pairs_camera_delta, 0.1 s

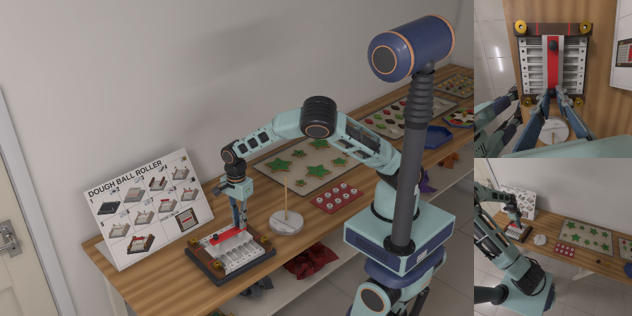R 8 221 1723, 6 85 52, -77 -29 56, 16. Base. Camera 1210, -6 -85 -52

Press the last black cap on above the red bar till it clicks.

position x=+0 y=-3 z=-2 rotation rx=+0.1 ry=-0.1 rz=+0.0 grip=-9 | base forward=+0 left=+0 turn_left=+0.0
